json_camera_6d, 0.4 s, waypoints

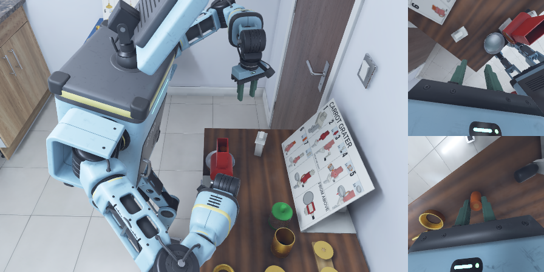R 65 296 1024, 1 71 70, 33 -67 67, 25. L 152 -147 1091, 0 72 69, -88 33 -34, 41. Base. Camera 1798, 0 -71 -70
{"right": {"position": [0.065, 0.296, 1.024], "rotation": [-0.944, -0.228, 0.239, 0.330, -0.666, 0.669], "gripper": 0.025}, "left": {"position": [0.152, -0.147, 1.091], "rotation": [0.471, 0.610, -0.637, -0.882, 0.326, -0.340], "gripper": 0.041}, "base": [0.000, 0.000, 0.000]}

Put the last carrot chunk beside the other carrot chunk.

{"right": {"position": [0.066, 0.271, 1.001], "rotation": [-0.944, -0.228, 0.239, 0.330, -0.666, 0.669], "gripper": 0.000}, "left": {"position": [0.152, -0.147, 1.091], "rotation": [0.471, 0.610, -0.637, -0.882, 0.326, -0.340], "gripper": 0.041}, "base": [0.000, 0.000, 0.000]}
